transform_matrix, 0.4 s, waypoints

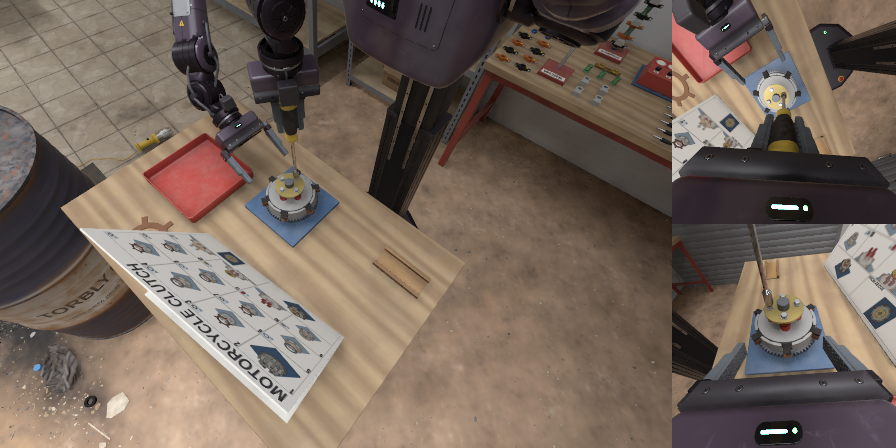R 337 -178 936, 0 84 -54, 100 -1 0, 110. L 315 -93 1110, 1 1 -100, -83 56 0, 29. Base. Camera 611 255 1539, -38 -28 -88, -65 76 4
right matrix: 0.005 1.000 0.005 0.337 0.540 -0.007 0.841 -0.178 0.841 -0.002 -0.540 0.936; gripper: 0.110
left matrix: -0.561 -0.828 0.006 0.315 -0.828 0.561 0.010 -0.093 -0.012 0.001 -1.000 1.110; gripper: 0.029
base: 0.000 0.000 0.000

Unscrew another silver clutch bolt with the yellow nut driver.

right matrix: 0.006 1.000 0.005 0.337 0.540 -0.007 0.841 -0.178 0.841 -0.002 -0.540 0.936
left matrix: -0.999 -0.043 0.014 0.316 -0.043 0.999 0.000 -0.090 -0.014 0.000 -1.000 1.110; gripper: 0.000
base: 0.000 0.000 0.001
